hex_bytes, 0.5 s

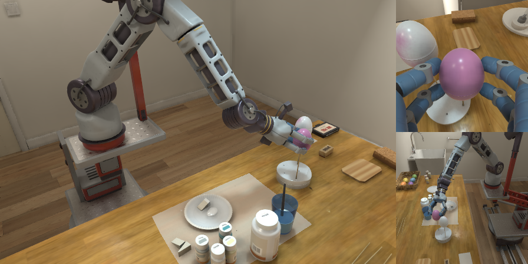R 300 509 789, 80 54 26, 31 0 -95, 43, tips 19 -30 146, 18 29 146, -18 29 146, -18 -29 146. Base. Camera 1460, -2 51 86, 100 5 0

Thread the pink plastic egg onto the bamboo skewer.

8148027F5800800800A4D80172683E7F39478667F393F8667F36B1868800800800
